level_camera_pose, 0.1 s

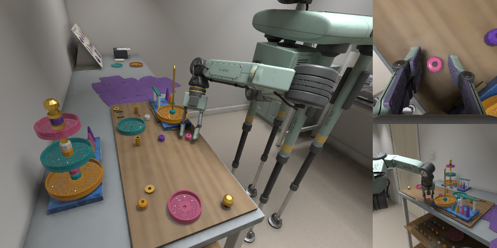R 39 408 590, -14 86 -48, -96 0 27, 40. Base. Camera 450, 4 53 85, 100 -7 0
R510602397486586452404500527040 B500500500

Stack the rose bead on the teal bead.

R510602397486586452404500527012
